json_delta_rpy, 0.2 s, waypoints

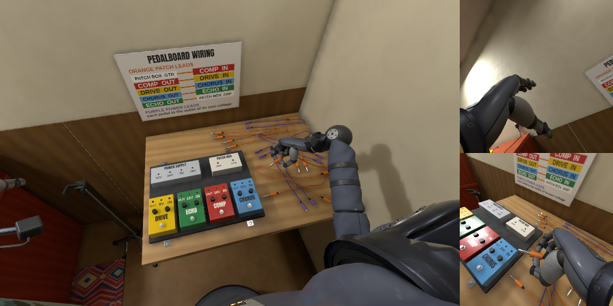R 457 -362 155, -7 46 -89, 99 16 0, 2, tips 17 34 106, 19 57 108, 7 45 62, -10 43 55, -22 42 51. L 521 285 436, 87 0 -50, -50 0 -87, 96, tips 15 12 123, 21 -106 124, 4 -106 125, -13 -107 122, -28 -104 102. Base. Head -23 51. Camera 120 -30 747, 58 -25 -77, -40 -92 0

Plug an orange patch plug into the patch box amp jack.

{"right": {"position": {"x": 0.0, "y": -0.2, "z": 16.2}, "rotation": {"roll": 0.2, "pitch": 0.1, "yaw": 0.1}, "grip": 0.00, "thumb": {"thumb_x": 2.6, "thumb_y": 12.2, "thumb_z": -5.7}, "index": {"index_x": 2.1, "index_y": -12.6, "index_z": -7.7}, "middle": {"middle_x": 0.0, "middle_y": 0.0, "middle_z": -0.5}, "ring": {"ring_x": 0.1, "ring_y": -0.2, "ring_z": 0.3}, "little": {"little_x": 0.4, "little_y": -0.1, "little_z": 0.2}}, "left": {"position": {"x": 0.2, "y": 0.1, "z": -0.1}}}
